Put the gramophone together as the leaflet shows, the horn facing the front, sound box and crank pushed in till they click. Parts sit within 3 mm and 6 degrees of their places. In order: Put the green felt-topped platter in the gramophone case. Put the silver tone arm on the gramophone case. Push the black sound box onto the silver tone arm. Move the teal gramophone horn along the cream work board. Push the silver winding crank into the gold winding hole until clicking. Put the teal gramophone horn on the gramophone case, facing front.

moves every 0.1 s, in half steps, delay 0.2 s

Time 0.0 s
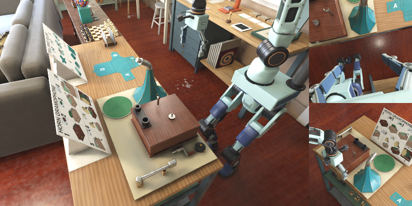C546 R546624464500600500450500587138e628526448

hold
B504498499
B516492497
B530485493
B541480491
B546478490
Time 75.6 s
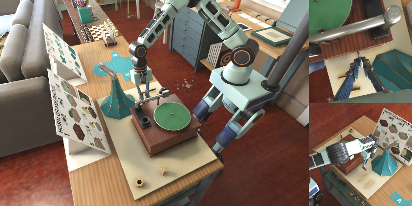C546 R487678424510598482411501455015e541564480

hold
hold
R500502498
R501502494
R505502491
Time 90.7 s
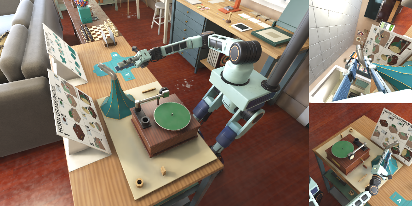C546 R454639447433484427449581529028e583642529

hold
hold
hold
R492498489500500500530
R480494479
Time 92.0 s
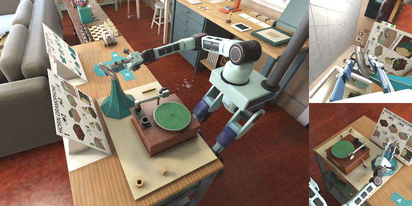C546 R444636435434484427449581529058e570643524

hold
hold
R509502509
R519504519
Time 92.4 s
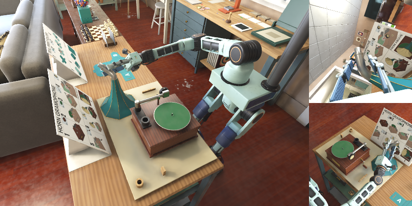C546 R443636435433484427449581530058e569643523

R527506530
R532508537
R535508539
R534508535
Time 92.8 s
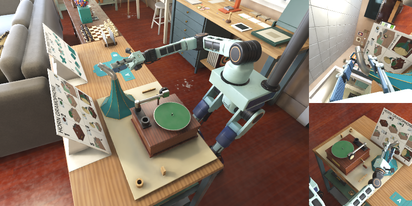C546 R446637438433484427449581530058e573643525

R524506527
R515504518
R507502509
hold
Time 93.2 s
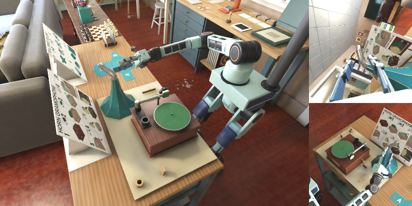C546 R453639446433484427449581530058e582643528

hold
hold
R490498489
R480496477
R470494466498502500500
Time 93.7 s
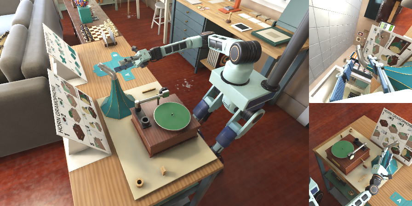C546 R454639447433484427449581530058e583642529

R468492465
R468490463
R468492467
R476494475
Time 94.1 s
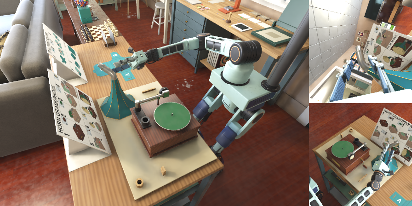C546 R448637441433484428449581529058e576644526

R485496484
R495498493
R497500496
hold
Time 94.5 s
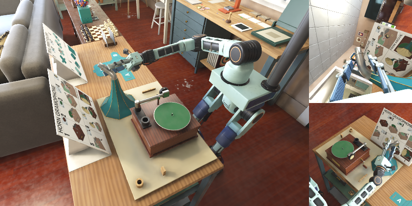C546 R443636435433484428449581529058e570644523

hold
R500500500500500500460
R500500500500500502460
R500500500500500500460
R500500500500500500460
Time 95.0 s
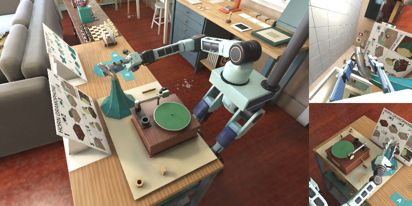C546 R443636434433484428449581529057e569645523

R500500500500500500462
hold
R502496500
R500484500
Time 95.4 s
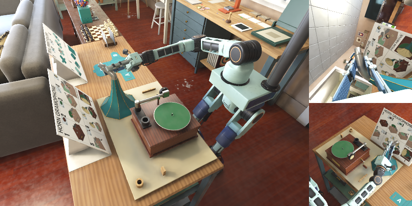C546 R443636435433483428449581529029e569645523

R498470502500498500500
R497460505499492496500
R494454511498486490500
R492450515499478484500
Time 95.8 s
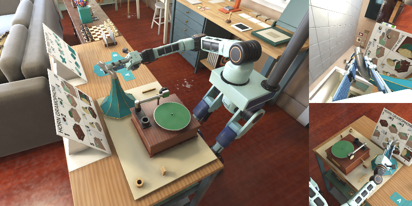C546 R443634435433483428449581529029e569642524

R493446517499472478500
R494448515500472472500
R498452512501474467500
R504458510503476467500
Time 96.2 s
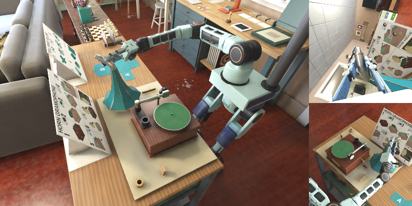C546 R441623438444490418454587520029e563621525

R507462507505478465500
R511470502506480463500
R512476496506482463500
R515482492508484462500
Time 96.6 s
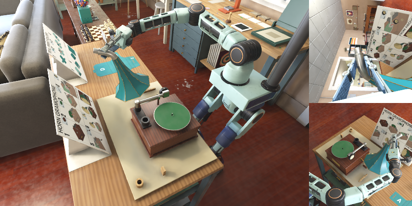C546 R442614440460504408475596515029e556598519

R519486489510486462500
R522490484512486460500
R523496480512488462500
R527500476514490461500
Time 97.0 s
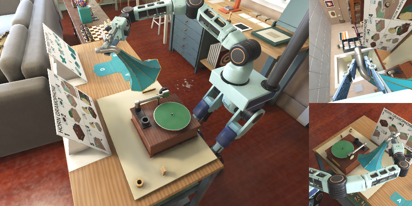C546 R445609439476519405502598519029e550586510

R528502473514492461500
R531506469516492459500
R533510464516492459500
R534512460518492461500
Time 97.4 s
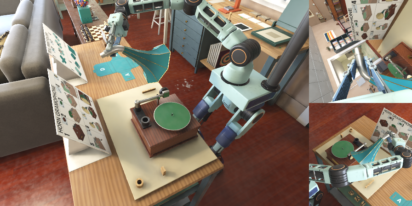C546 R450609434490532406525593528029e545579501

R538516458518492461500
R541520453518494461500
R543524449518496461500
R544528444520496460500
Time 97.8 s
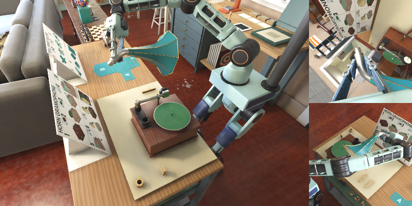C546 R458611426507543410549577541029e540575492

R547534438520496460500e480498461
R548540434520496462500
R548544434518498463500
R550548429519498465500
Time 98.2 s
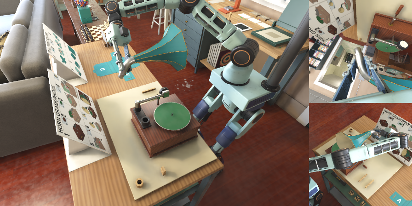C546 R468618412526551418569550553029e537572483

R548552430517498467500
R546554432516498471500
R543556439514500473500
R536552448511500480500
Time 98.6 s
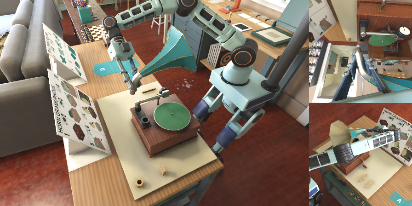C546 R479628397541553426578523559029e532573474

R530544457508500485500
R521532468504500489500
R513520482503500493500e489514494
R508514489503500495500
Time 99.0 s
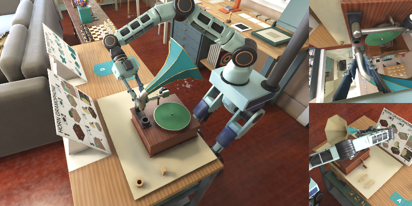C546 R487640385549552430580505560029e529575468

R505512491501500496500
R505510491501500496500
R505508493501500496500
hold
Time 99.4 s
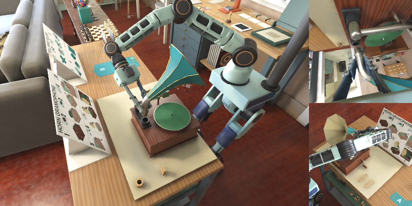C546 R489644382551551431580501560029e527578466

hold
hold
R499506496
R499512492498500500500
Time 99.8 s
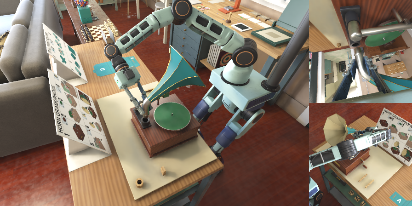C546 R489645381552550431580500560029e527578466

R501518492
R501518496
R500520500
R500518500
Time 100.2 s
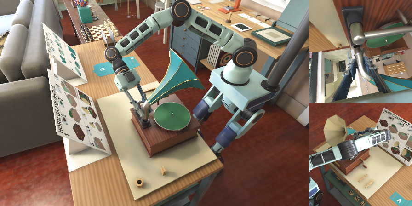C546 R489648379552550431580501560029e526580466

R500512500
hold
hold
R502506500
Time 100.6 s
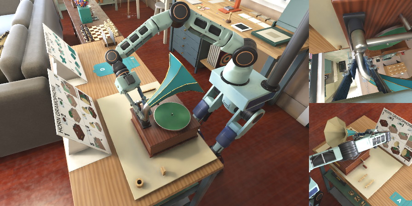C546 R489652380552550431580501560029e525582465

R502514500
R502520500
R502518500
R502510498
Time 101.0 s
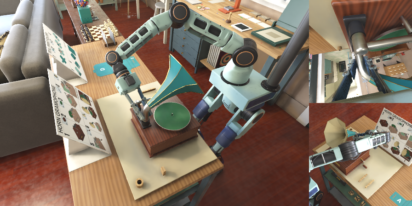C546 R489654380552550431580501560029e525582465

hold
hold
R502506498500500500525
hold
hold
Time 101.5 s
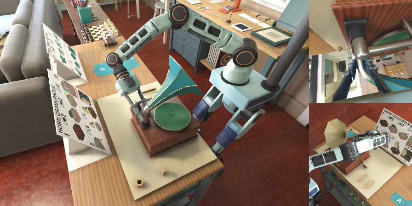C546 R489655380552550431580501560029e524584465

hold
hold
hold
R495494507
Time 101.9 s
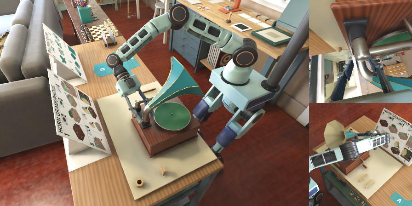C546 R490656379552550431580501560054e524584465

R488486516
R480478527
R470472541
R461466551
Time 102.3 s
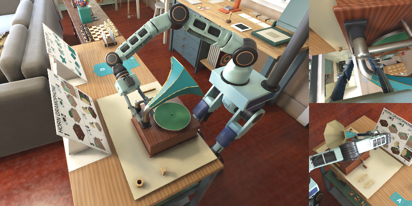C546 R488654381552550430580501560054e524584466

R460464553
R465466546
R471472537
R481482523
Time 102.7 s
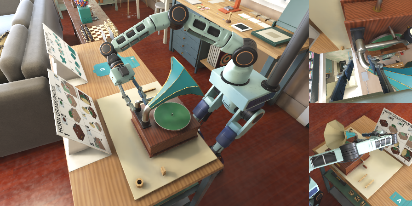C546 R481647391551550430580501560054e524585467

R491492509
hold
hold
hold
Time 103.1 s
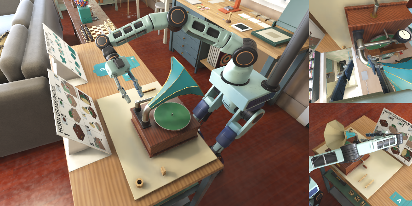C546 R476643397552550431580501560054e523587466

hold
hold
hold
hold
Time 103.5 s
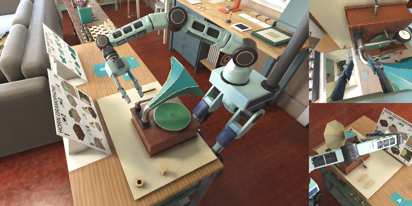C546 R477643397552550431580501560054e523587466

hold
hold
hold
hold
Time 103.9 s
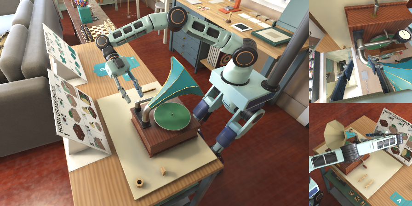C546 R477643397552550431580501560054e523587466

done
